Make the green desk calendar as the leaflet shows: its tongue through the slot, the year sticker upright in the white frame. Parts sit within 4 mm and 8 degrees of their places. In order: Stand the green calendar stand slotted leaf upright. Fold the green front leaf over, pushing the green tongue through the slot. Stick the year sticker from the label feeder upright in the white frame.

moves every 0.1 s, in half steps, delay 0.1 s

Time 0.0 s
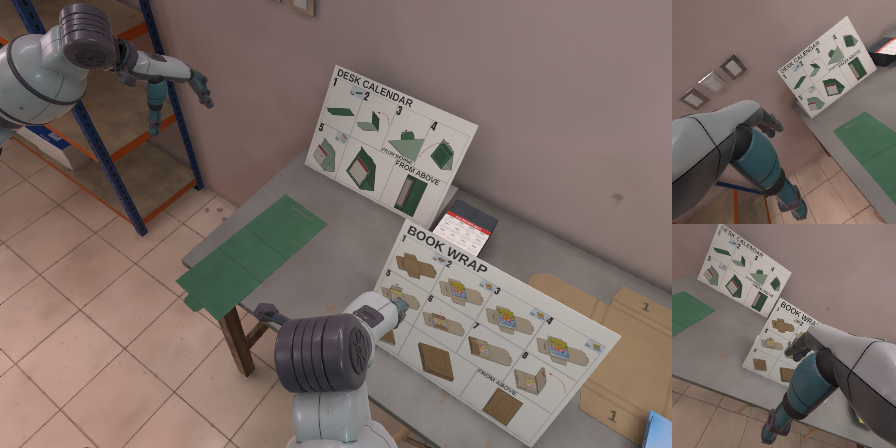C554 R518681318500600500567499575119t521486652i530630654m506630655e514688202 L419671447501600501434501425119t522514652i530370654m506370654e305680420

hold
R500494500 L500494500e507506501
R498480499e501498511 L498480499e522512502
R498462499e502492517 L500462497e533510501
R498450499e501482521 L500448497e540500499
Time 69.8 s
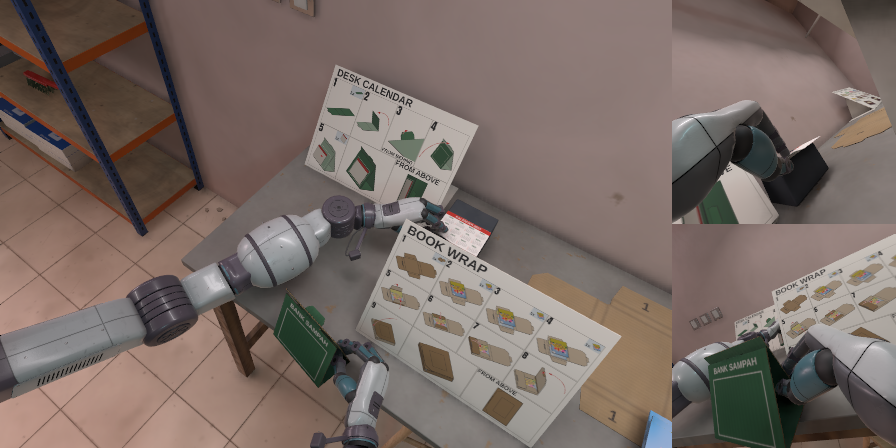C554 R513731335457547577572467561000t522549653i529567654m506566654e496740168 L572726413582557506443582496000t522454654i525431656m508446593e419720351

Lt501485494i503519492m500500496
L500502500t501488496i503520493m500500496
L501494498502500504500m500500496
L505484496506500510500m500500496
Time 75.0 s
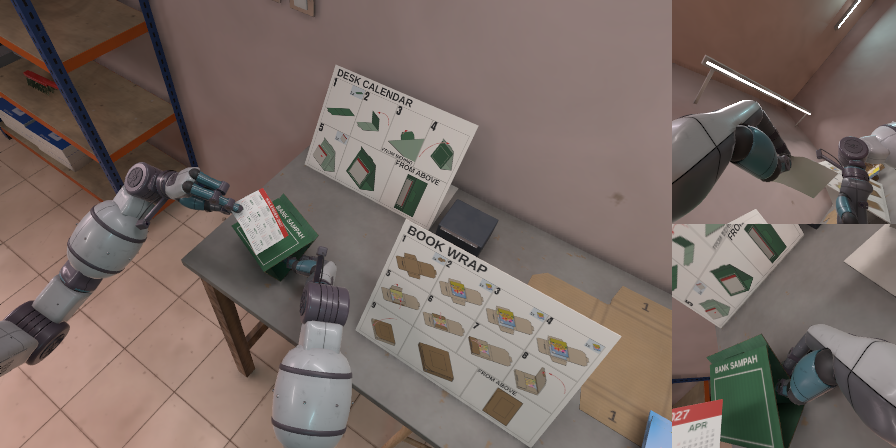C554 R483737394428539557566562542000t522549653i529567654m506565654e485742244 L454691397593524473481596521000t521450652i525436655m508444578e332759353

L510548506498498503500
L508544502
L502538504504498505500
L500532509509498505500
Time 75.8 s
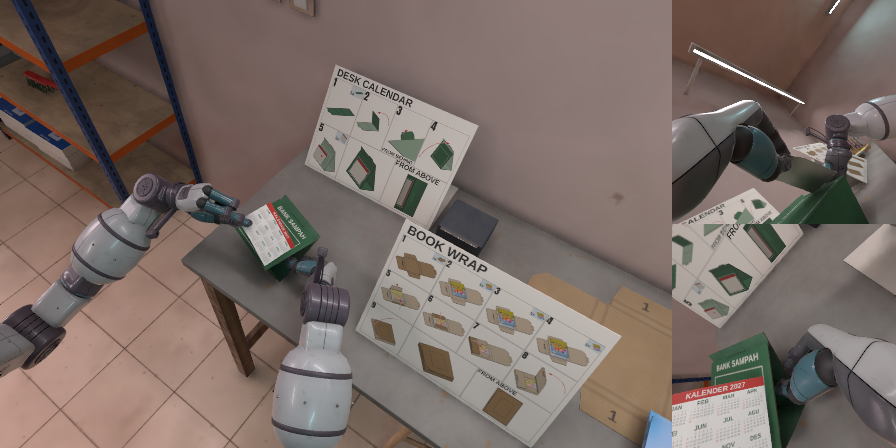C554 R483738394428539557566562542000t522549653i529567654m505565654e485742244 L456706400592533478473592527000t521450652i525436655m508444578e329760352

R500500500 L493512512528496520500t505487496e460460537
L495510509527496518500e464462535
Rt500515494m501497498 L497508505522496515500
L498506503516496512500
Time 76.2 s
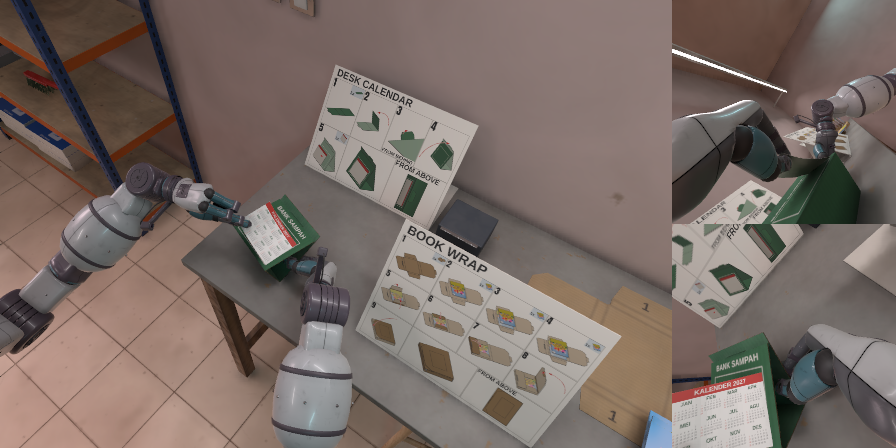C554 R483738394428539557566562542000t522549653i529567654m505565654e485742244 L454710403587548488461582542000t522450652i525436655m508444578e323753359

L499502502509498508500
L499502502506500506500
L500502500
hold
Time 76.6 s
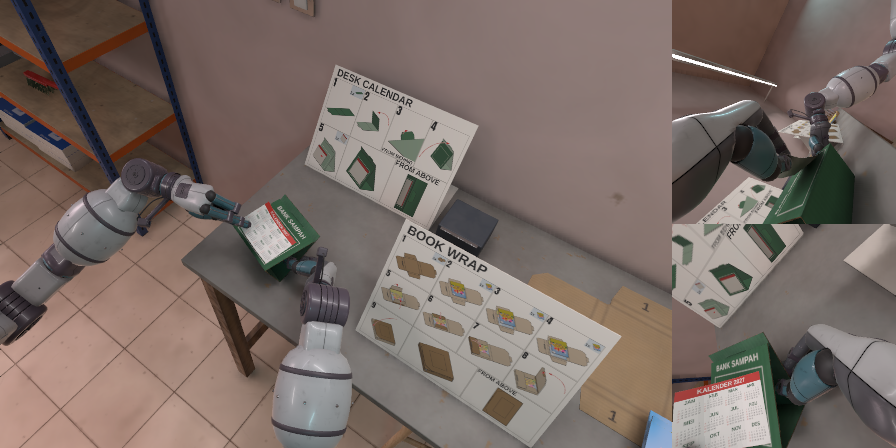C554 R483738394428539557566562542000t522549653i529567654m506565654e485742244 L454711403584554494455576548000t522450652i525436655m508444578e320750361

hold
L502502508502506501500
L505504515502512501500
L505504515502512501500
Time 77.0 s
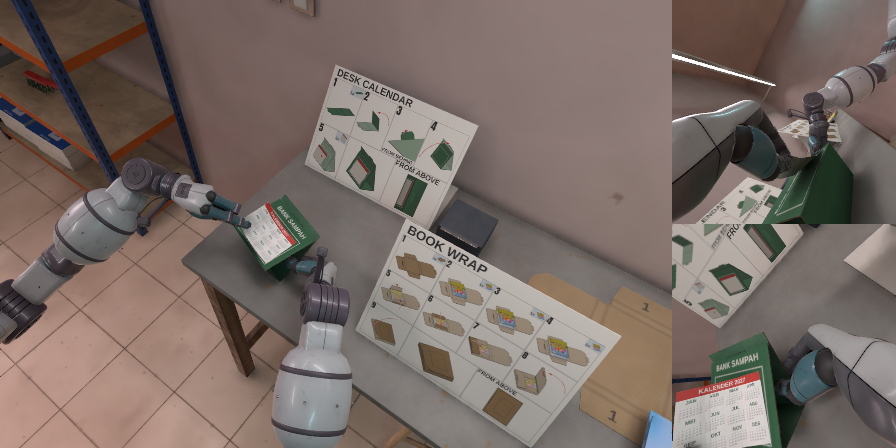C554 R483738394428539557566562542000t522549653i529567654m506565654e485742244 L454711404584554493455575549000t522450652i525436655m508444578e320749362

L506504510502508501500
L502502505502504501500
L501500503
L499500502499502502500
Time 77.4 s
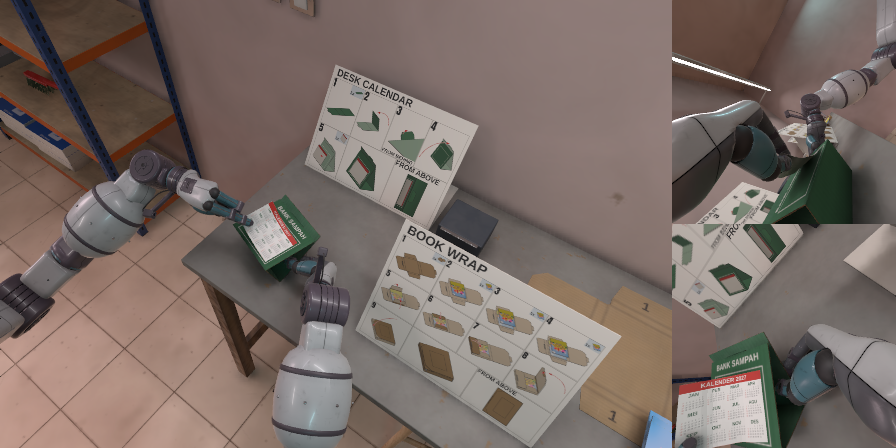C554 R483738394428539557566562542000t522549653i529567654m506565654e485742244 L455712406583555488458574553000t522450652i525436655m508444578e324747365

hold
hold
L500502500
hold
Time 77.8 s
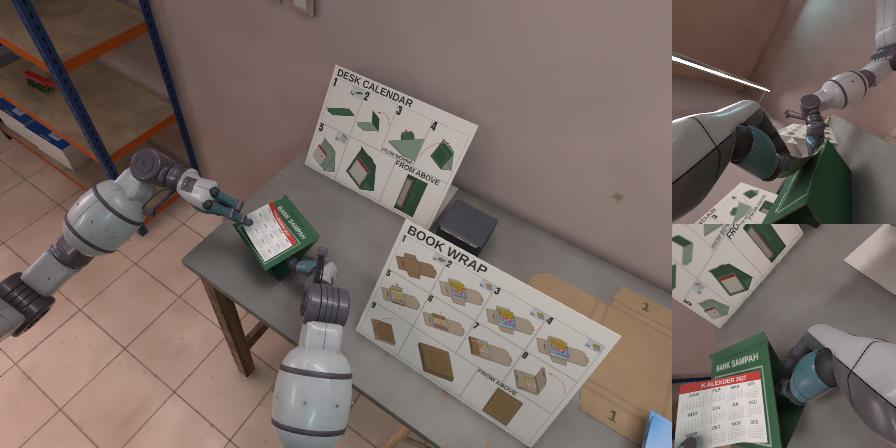C554 R483738394428539557566562542000t522549653i529567654m506565654e485742244 L455712406582555487458574553000t522450652i525436655m508444578e324747365

hold
L502506501502500501500
L502512501503500502500
L502514501507498504500
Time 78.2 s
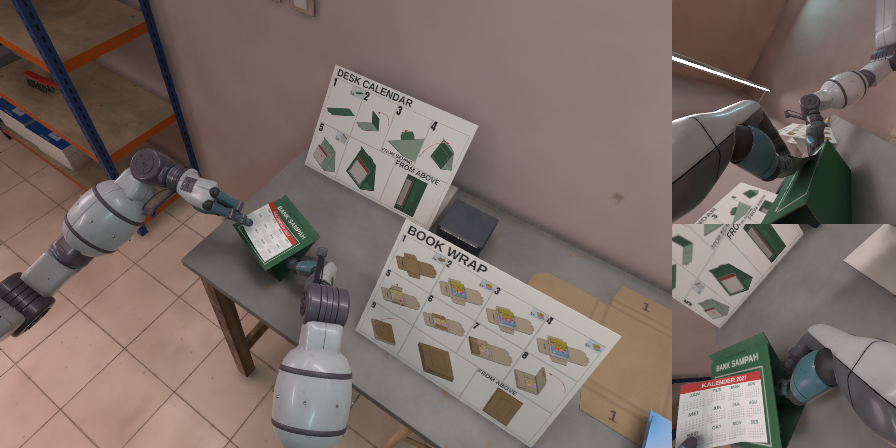C554 R483738394428539557566562542000t522549653i529567654m506565654e485742244 L455712406582556488458574553000t522450652i525436655m508444578e324747365

L499514502509498505500
L499514502509500505500
L502514501506500506500
L502514501506500506500
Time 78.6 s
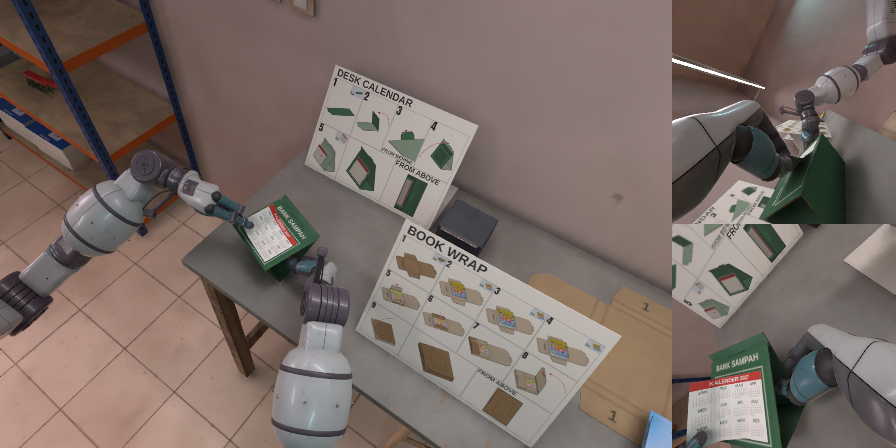C554 R483738394428539557566562542000t522549652i529567654m506565654e485742244 L455715406581558491456570557000t522450652i525436655m508444578e323746366

L502514501506498506500
Rt499515494i501488495m500497499 L500512500505500503500
L500508500
hold
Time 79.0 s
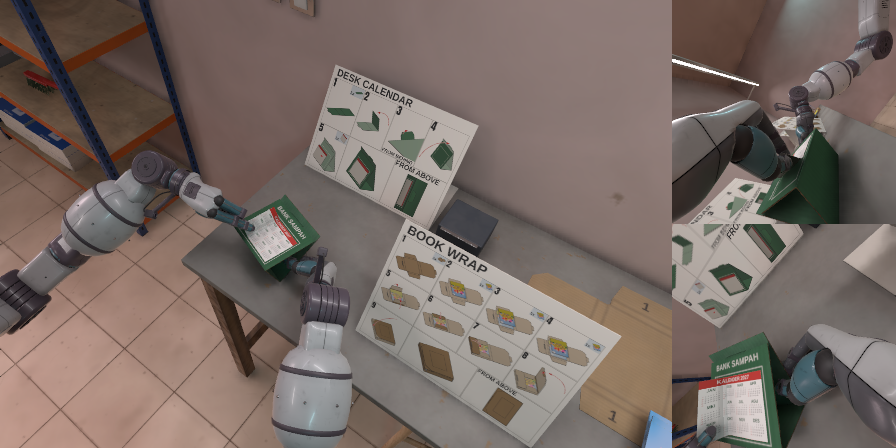C554 R483738394428539557566562542000t522549652i529567654m506565654e485742244 L455718407579561494453566559000t522450652i525436655m508444578e322746366

Rt499515495i499490496
L500502500
hold
hold
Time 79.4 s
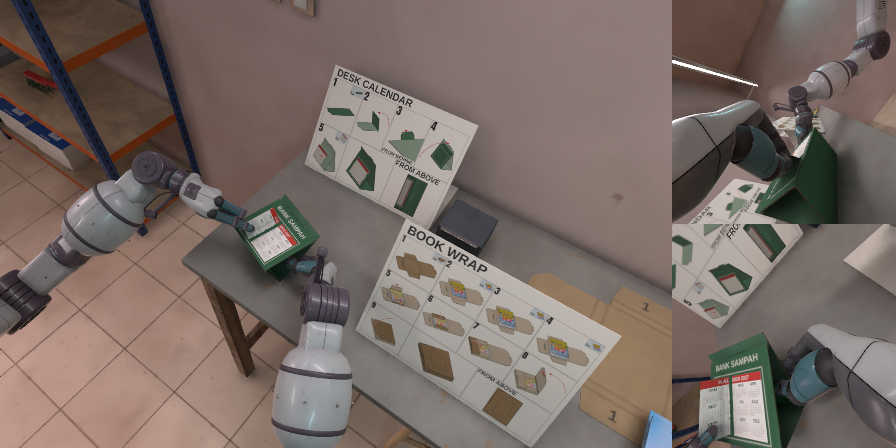C554 R483738394428539557566562542000t522549653i530567654m506565654e485742244 L455719407579561494453566559000t522450652i525435655m508444578e322746366

L505498496511496509500t503494498i502509497
L508494491525492517500t500501500i500501500
L510492487532492521500i500499500
L511494485531492522500t500501500e474450534
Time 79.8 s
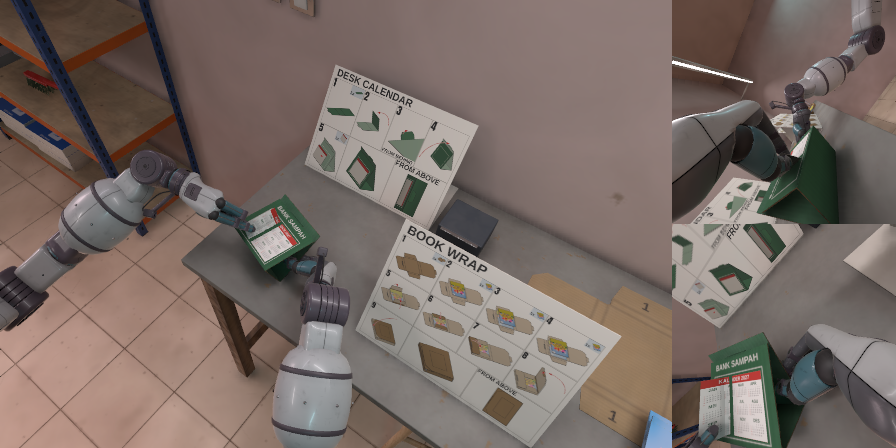C554 R483738394428539557566562542000t522549653i530568654m506565654e485742244 L456718406575566501449559563000t522450652i525435655m508444578e320743368

L509498489531492522500i500499500
L506504494533492523500t501502500i500499499
L504508498531492522500t501506500i499495499m500500501
L504510498531492522500t501514501i498486500m500500503
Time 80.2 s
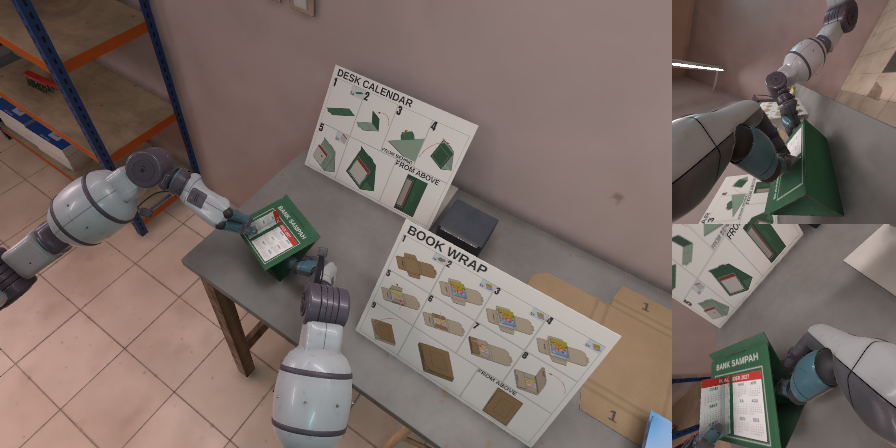C554 R483738394428539557566562542000t522550653i530568654m506565654e485742244 L457718405564574520438535570000t521451652i525433655m508444578e316733374

L504512498532492521500t501520502i498484500m500501509
L503514499530492520500t502519501i498490500m500501506
L503510499527492518500t502511501i500497500m500501508
L500506500522494517500t500499500m500500507
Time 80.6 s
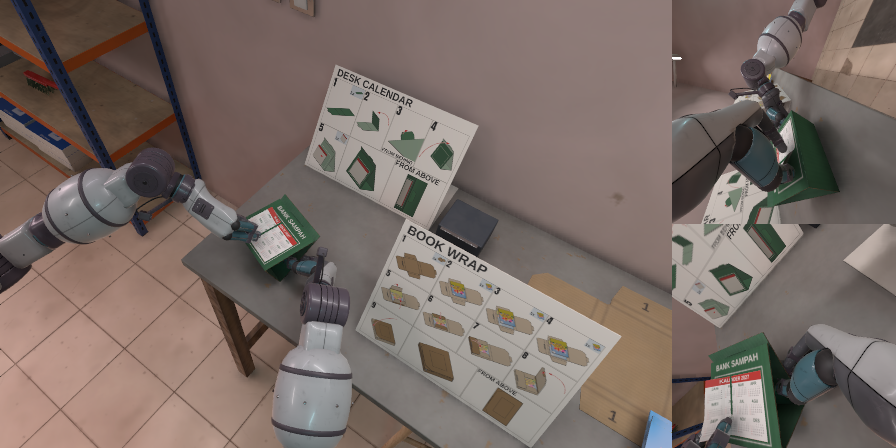C554 R483738394428539557566562542000t522550653i530568654m506565654e485742244 L457720405551576540430510571016t521469653i523418654m508446586e315726379

L500504500516496512500t500495500
L500506500509498508500t499496500
Ri499488496m500497499 Li500501500
Lt500494499i501507499m500500499
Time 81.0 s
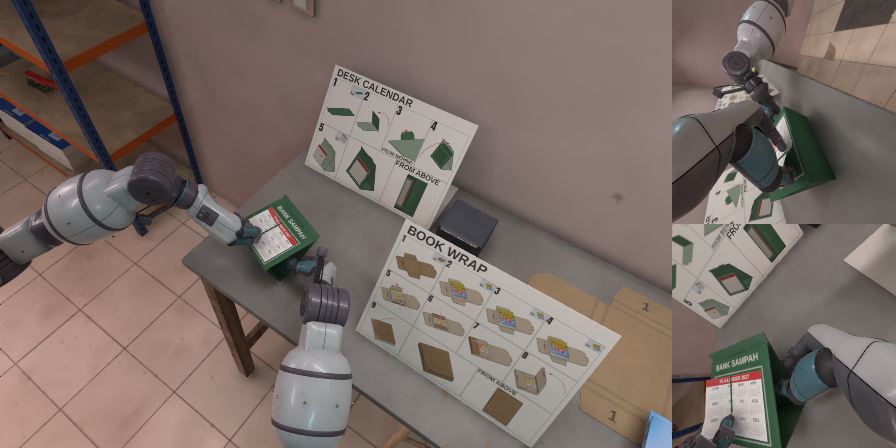C554 R483738394428539557566562542000t522550653i530568654m506565654e485742244 L457720405543574551428495569016t522468653i523417655m508446592e316723381

L501508503501500503500t501489497i502512497m500500496
Lt501487497i502515496
Li502511497m500500496
L497506505t500498500i500502500m500500498
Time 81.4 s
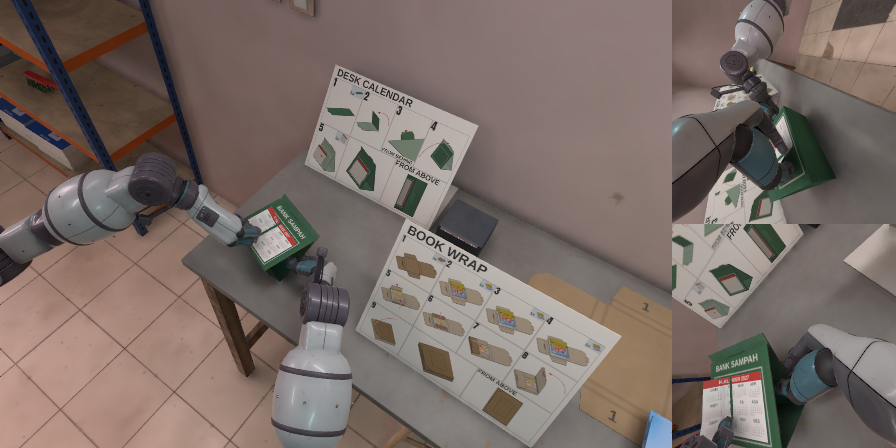C554 R483738394428539557566562542000t522549653i530567655m506565654e485742244 L457720405543574552428494569003t522459651i524426653m509446589e317723381

L490506513t499512502i498488502m500500501
L486506517t499524503i497476503m500500503
L481506521t498527502i497476502
L485504519t498522501i497473501m500500503
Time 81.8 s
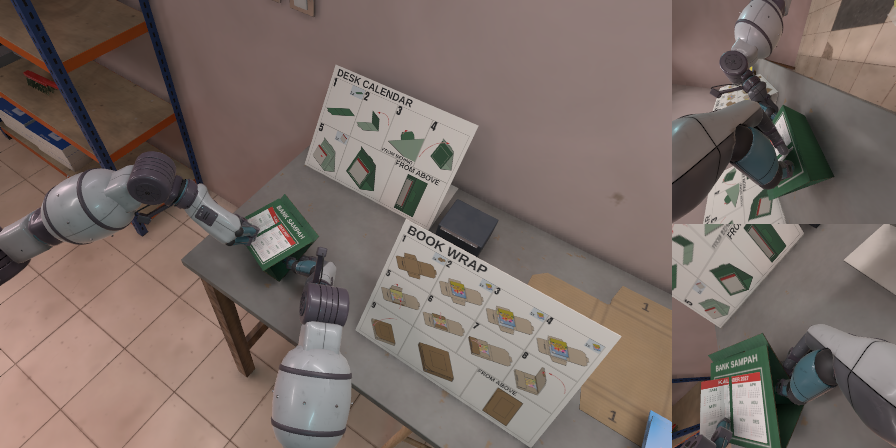C554 R483738394428539557566562542000t522549653i530567655m506565654e485742244 L455721407543574551428494569009t523463652i524422653m509446589e315722381

Lt500510500i499480500m500500503
Li499484500
R502500501500498500500
Li501494500
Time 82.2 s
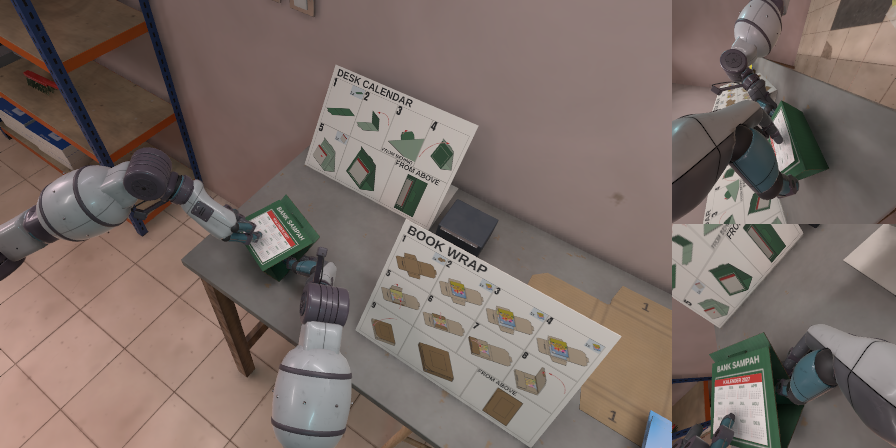C554 R483738394428539557566562542000t522549653i530567655m506565654e485742244 L453721409543574552428494569043t521485653i520396654m509446593e313721381

R499500502 Lt500499500i501498500
L503504502i502499500
L512504507i502501500
L522504515i502502500
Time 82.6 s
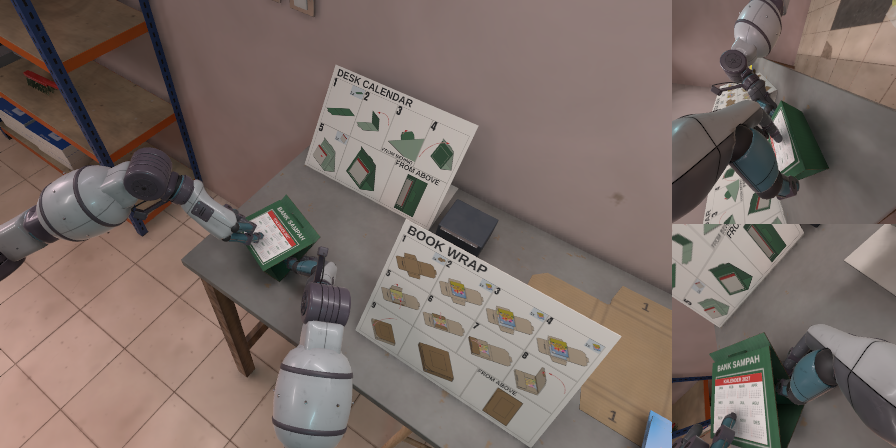C554 R483738394427539557566562542000t522549653i530567655m506565654e485742244 L453721409543574552428494569044t521484653i521393654m509446593e314721381

L529504519i501503500
Ri500486494m500498499 L531504522i501503501
L531504522i500502501
L529502519i500502501
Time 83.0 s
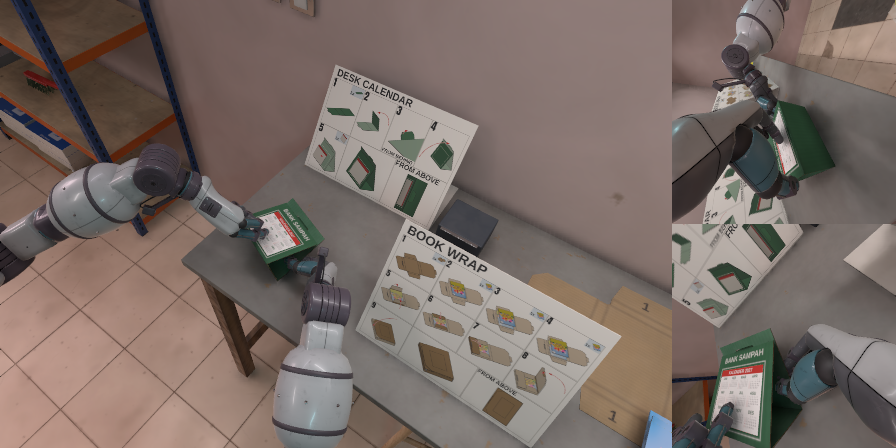C554 R483738394427539557566562542000t522550653i530568655m506565654e485742244 L458720412543575551428494569042t521484653i522397654m509446593e319722382

L522502515
L516502512i500501500
L511502509
L507502504
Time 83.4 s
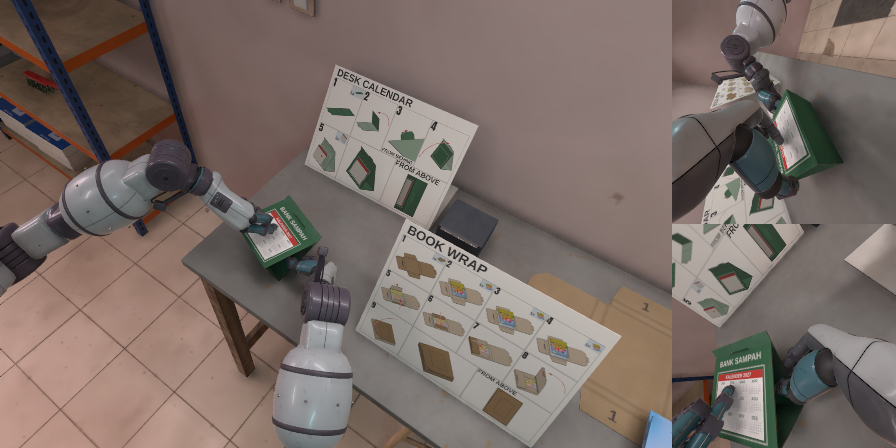C554 R483738394427539556566562542000t522550653i531569655m506565654e485742245 L462720415542575551428494569041t521484653i521399655m509446593e325722383

L503502502
hold
hold
L489502515
L479504529
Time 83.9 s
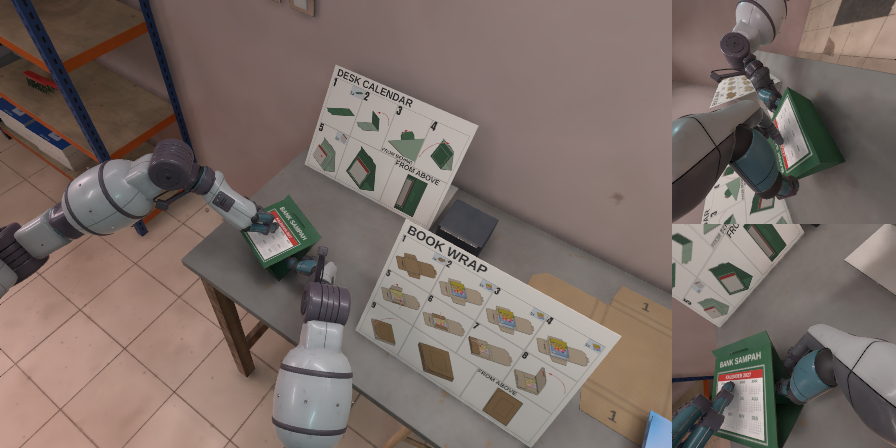C554 R483738394427539556566562542000t522550653i531569655m506565654e485742245 L463720416542575551428494569041t521484653i521400655m509446593e325722383

L470504541i501501500
L475506536i501502500
L495506513
L515506486500500500500i501503500
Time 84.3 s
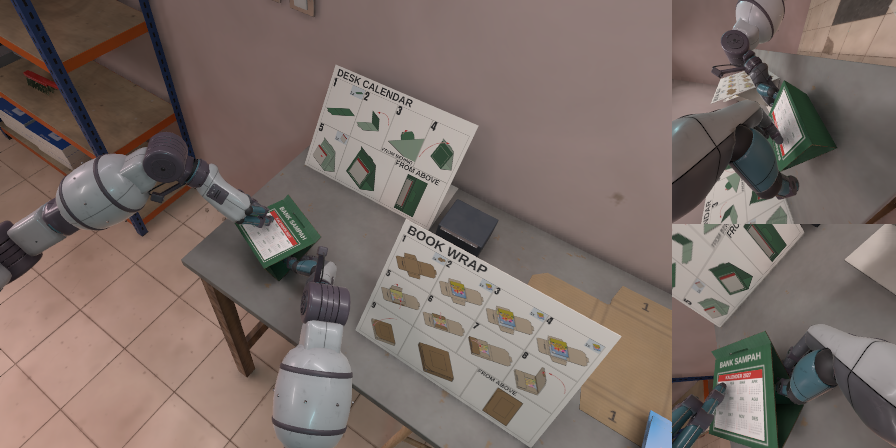C554 R483738394427539556566562542000t522550653i531568655m506565654e485742245 L458720422543574551428494569042t521484653i521398655m509446593e322721383

L528506467
L529504461i501499500
R500498500 L528504458
L528504458i501497500
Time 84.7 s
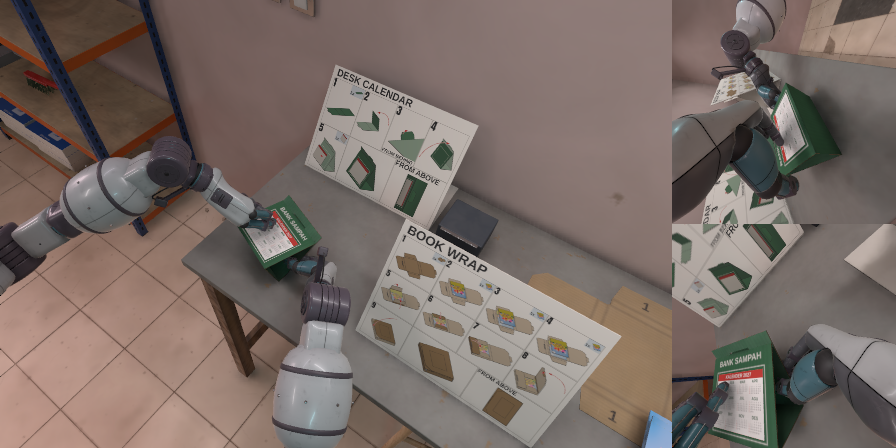C554 R483738394427539556566562542000t522550653i531568655m506565654e485742245 L462721418543574552427494569039t521484653i521403654m509446593e325722383

L528504458
L528504458i501495501
L524504465i501495501
L519504474i501495501
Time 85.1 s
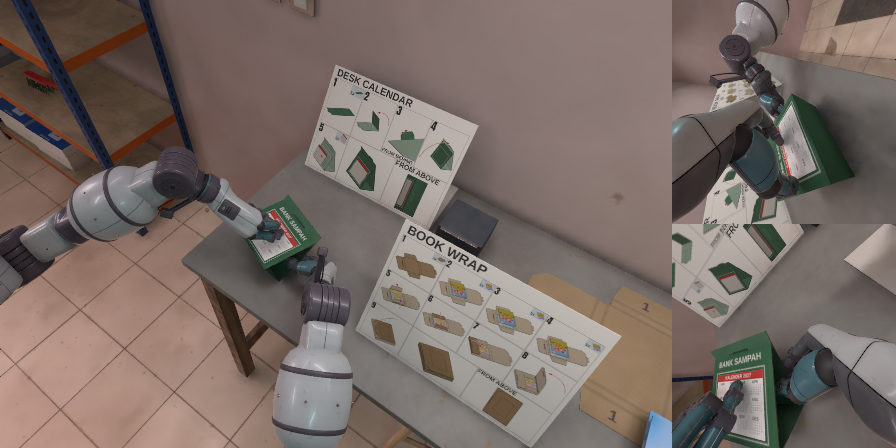C554 R483738394427539556566562542000t522550653i531568655m506565654e485742244 L468720410543574552427494568039t521484653i521402654m509446593e329724382

L512496484
L505490491
L502490497i501497500
hold
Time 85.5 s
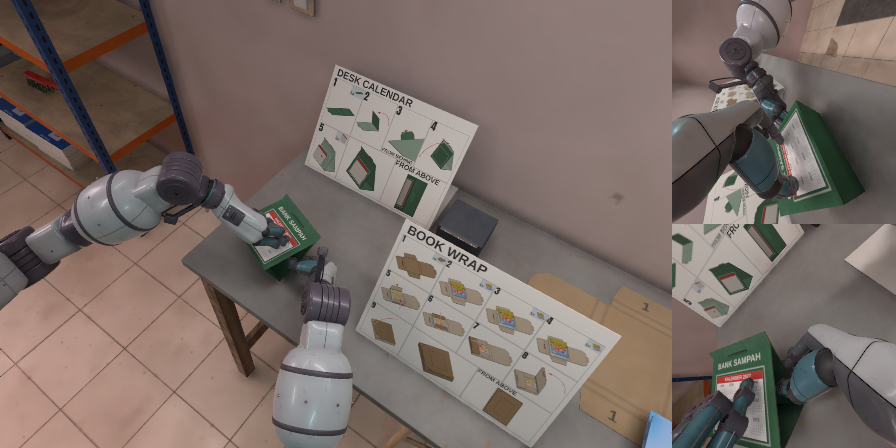C554 R483738394427539556566562543000t522550653i531568654m506565654e485742245 L470719406543574552427494569041t521484653i522399655m509446593e331724382

Li499501499
Li499502500
L500498500i499502500
hold
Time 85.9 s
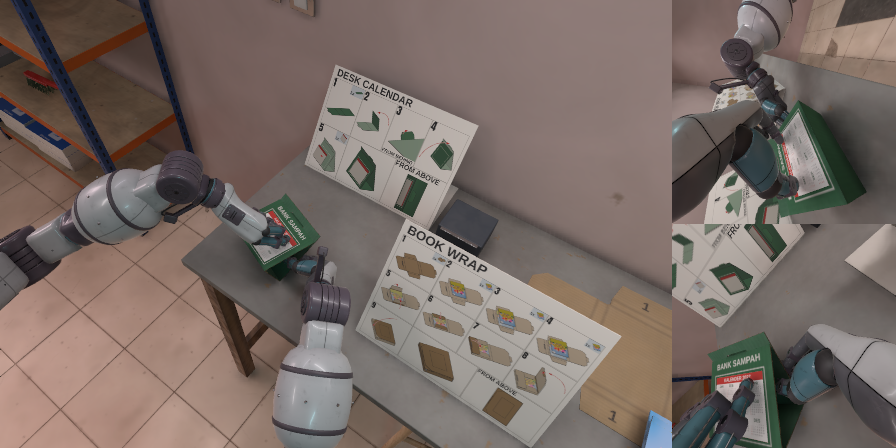C554 R483738394427539556566562543000t522550653i531568654m506565654e485742245 L470719406543574551428494569041t521484653i522398655m509446593e332724383

hold
hold
L482472515
L463446532
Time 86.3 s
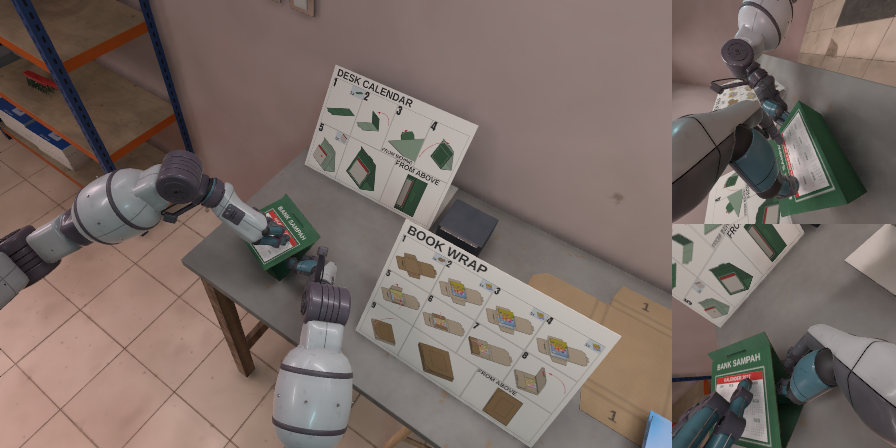C554 R483738394427539556566562543000t522550653i531568654m506565654e485742245 L470719406543574551428494569041t521484653i521399655m509446593e332724383

L441438547
R498500499502500497500 L427460551
R496496500510500487500 L421472554
R492492498518500476500 L420476556
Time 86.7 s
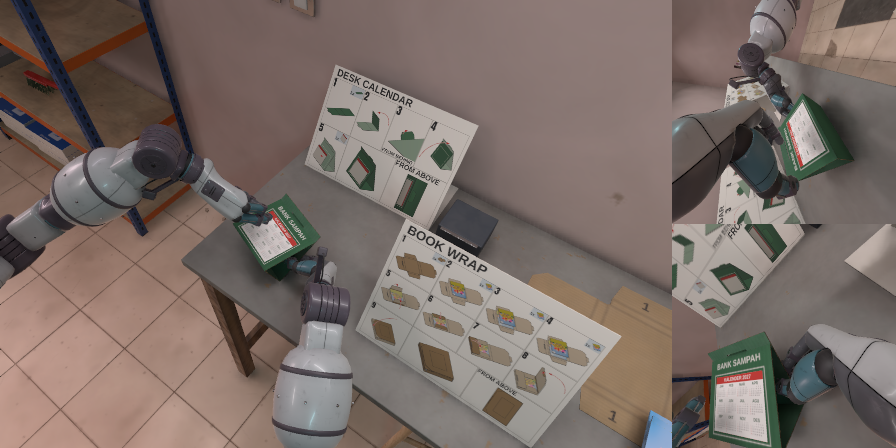C554 R483738394428539557567561543000t522550653i531568654m506565654e485742244 L458708415543574551428494569041t521484653i521399655m509446593e325718385

R489490496522500469500e500518468 L421474554
R488488493523500467500e501520466 L419474553
R487488495523500467500e495522468 L421474554
R487494495525500468500e490528469 L423478555
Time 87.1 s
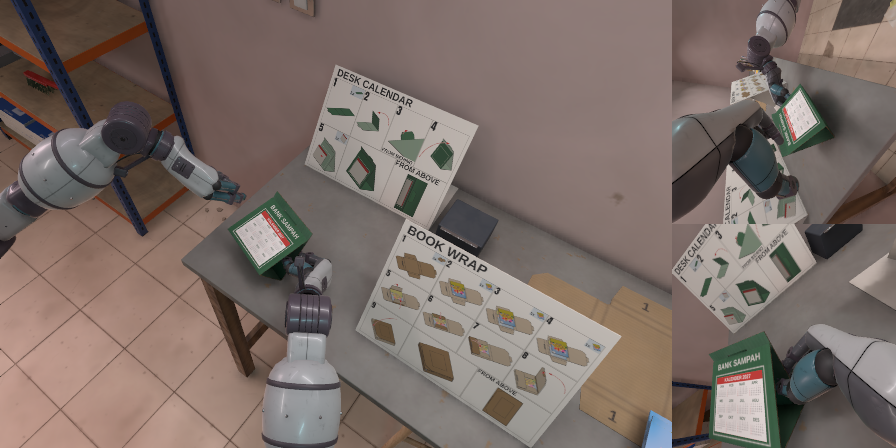C554 R481735393436545563577539550000t523550653i531568654m506565654e485745239 L442703426543574551428494569041t521484653i521399655m509446593e311712385

R487494495525500468500e488526468 L435480546
R485496494525500468500 L451486534
R485498494523500467500 L472490521
R487500495523500467500 L483494513
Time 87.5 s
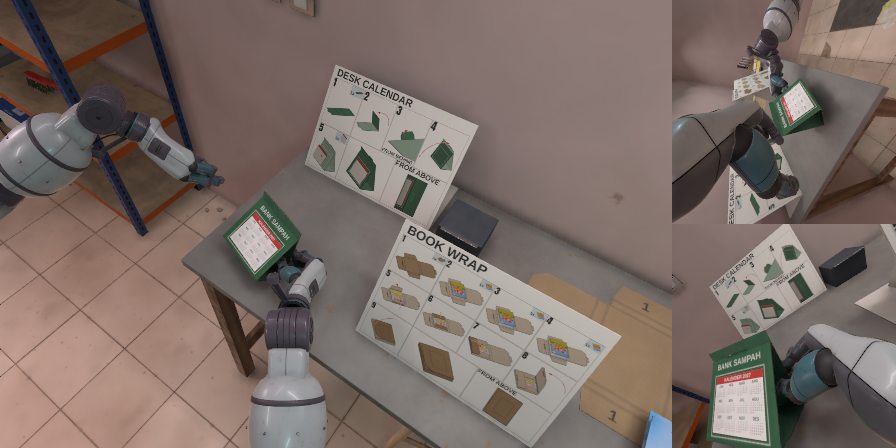C554 R479734392446548569583516554000t523550653i531568654m506565654e483750233 L430700433543574551428494569041t521484653i521399655m509446593e301707384

R487502495525500468500
R484504496525500468500e473534471
R482506495525500468500e471534474
R484508496522500469500e467534477
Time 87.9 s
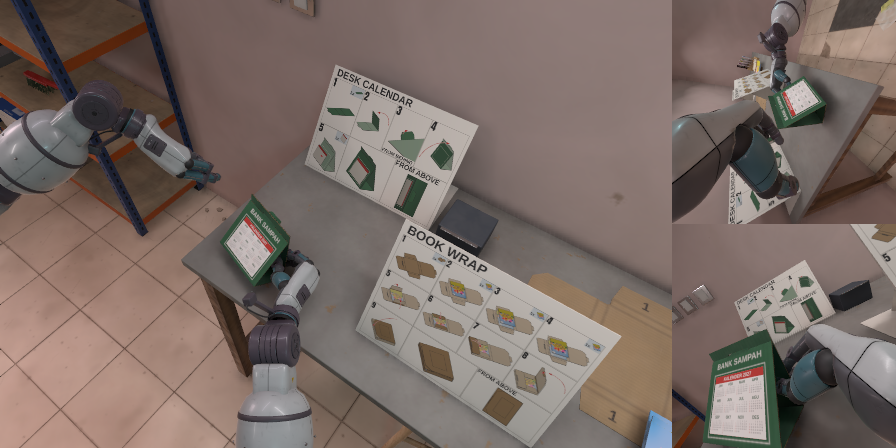C554 R477733391458547578583485554000t523550653i531568655m506565654e479755228 L428699435543574551428494569041t521484653i521399655m509446593e300706384

R487510495519500474500e470530480 L501502503
R490510497513500482500e476522486
R494510499509500489500t497513495i498485494e483514493
Re489508496
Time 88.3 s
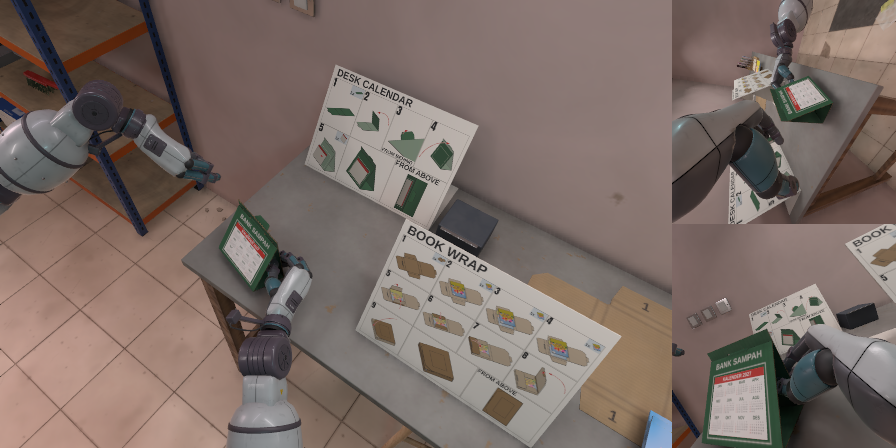C554 R475733390465544583579466552000t523550653i531569655m506565654e474760224 L428699435543574551428494569041t521484653i521399655m509446593e300706384

hold
hold
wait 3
L502504504
hold
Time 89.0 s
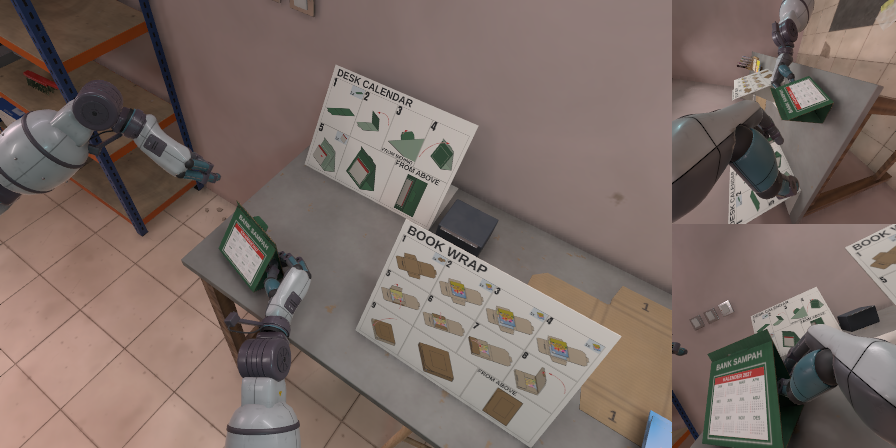C554 R475733389465543583578464551000t523550653i530568654m506565654e473761223 L428699435543574551428494569041t521484653i521399655m509446593e300706384

hold
hold
R497508501
R495508497
R491508495
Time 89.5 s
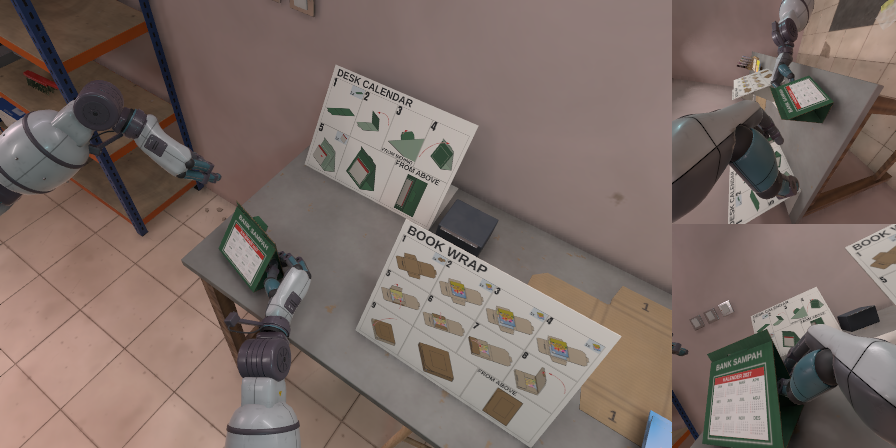C554 R474733389465543583578464551000t523550653i530568654m506565654e473761223 L428699435543574551428494569041t521484653i521399655m509446593e300706384

R493508496
R493508496
R495508497
R497506498
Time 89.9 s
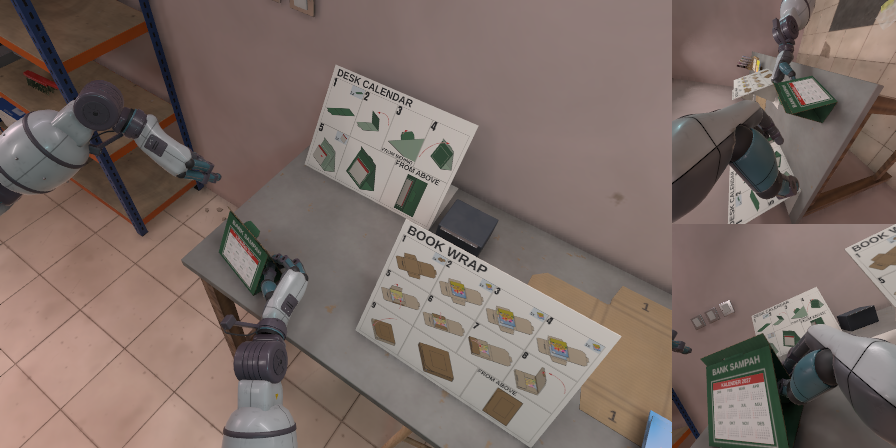C554 R473733388465543583578464551000t522550653i530567654m506567655e472762222 L428699435543574551428494569041t521484653i521399655m509446593e300706384

hold
R500506500500500500500
hold
hold
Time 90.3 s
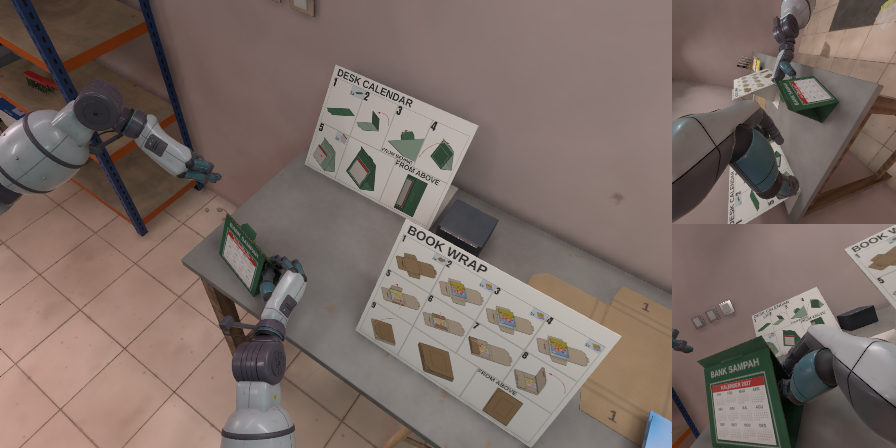C554 R472733388465543583578464551000t522550653i530566654m506567655e472763222 L428699435543574551428494569041t521484653i521399655m509446593e300706384

Ri500488495m500494498
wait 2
Rt499507498i499494498m501497499
Rt499500500i499500500m501500500
Rt500499500i499501500m500501500
hold
Rt500499499i500500499m500501499
Rt500499500i500501500
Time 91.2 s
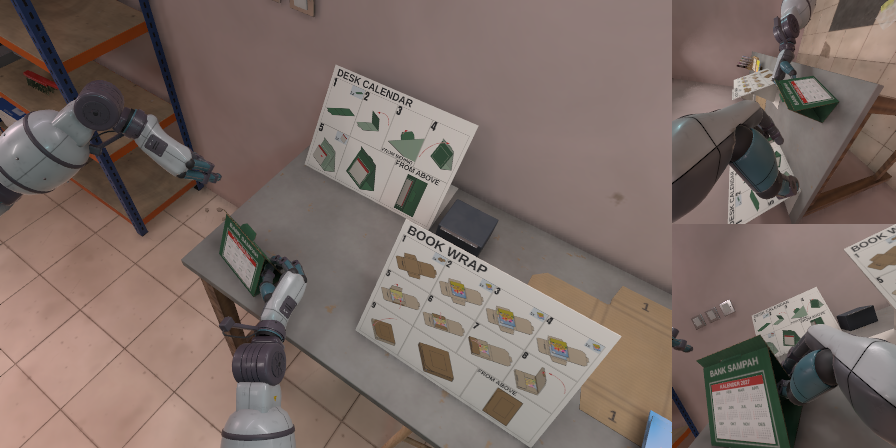C554 R472734387465543583578464551000t522548653i529568654m505569656e471763221 L428699435543574551428494569041t521484653i521399655m509446593e300706384

Rt500495500i500505500m500505500
Rt500491500i500510500m500509499
Rt500493500i500508500m500507499
Ri500504500
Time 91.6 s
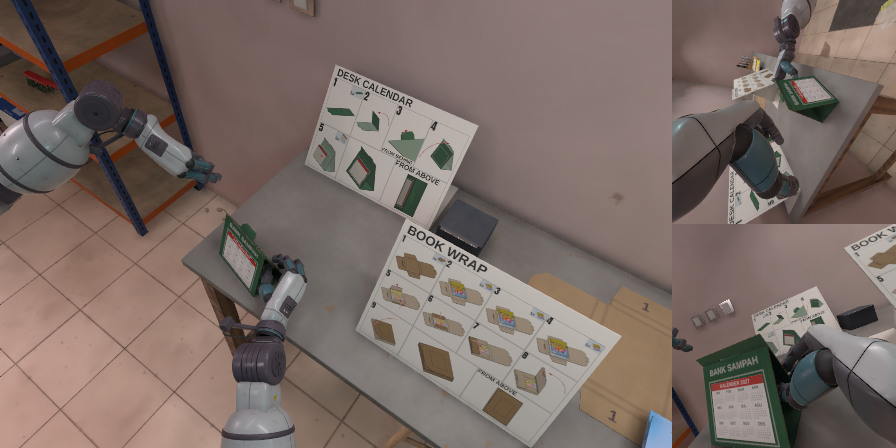C554 R472734388465543583578464551009t522544653i530573654m505573655e471763221 L428699435543574551428494569041t521484653i521399655m509446593e300706384

hold
hold
R506498494t500500501
R515498481
R525498468e523492467
